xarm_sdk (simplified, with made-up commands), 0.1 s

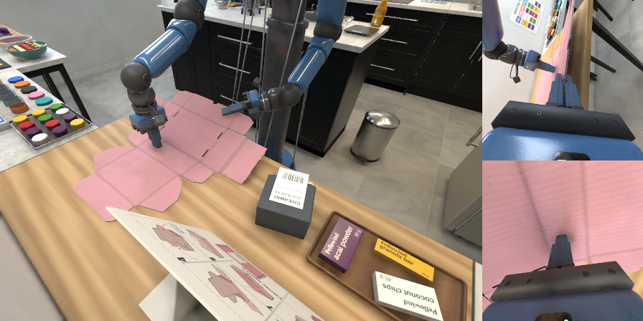R 587 -49 815, -1 1 -100, 100 0 -1, 0. L 366 68 874, 64 -71 -28, -41 0 -91, 7. Base. Camera 890 534 1293, -59 -44 -68, -62 79 2
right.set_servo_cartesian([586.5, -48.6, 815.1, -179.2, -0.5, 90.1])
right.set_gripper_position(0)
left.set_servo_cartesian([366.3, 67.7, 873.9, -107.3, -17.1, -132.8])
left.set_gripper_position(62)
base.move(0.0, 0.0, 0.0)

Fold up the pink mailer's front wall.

right.set_servo_cartesian([589.8, -51.2, 808.9, -180.0, -0.4, 90.3])
left.set_servo_cartesian([369.1, 69.1, 890.5, -111.5, -20.6, -132.0])
left.set_gripper_position(0)
base.move(0.1, 0.1, 0.0)
